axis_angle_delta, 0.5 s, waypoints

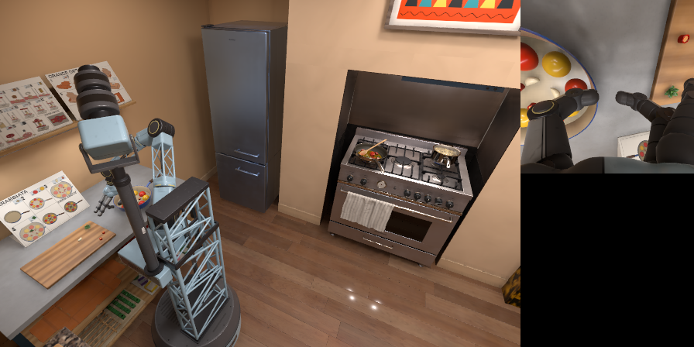R 642 -57 76, 2 17 -99, 6 98 17, 26, tips 0 -26 158, 30 124 157, 0 24 160, -30 118 163. Base. Camera -881 619 1288, 41 -71 -57, -87 -50 0

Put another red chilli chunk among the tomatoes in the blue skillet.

position: -5.7 12.6 0.2; rotation: -0.01 0.00 1.00 49.9; gripper: 2.6; thumb: 0.0 0.0 0.0; index: 0.0 0.0 0.1; middle: 0.0 0.0 0.0; ring: 0.0 0.4 -0.3
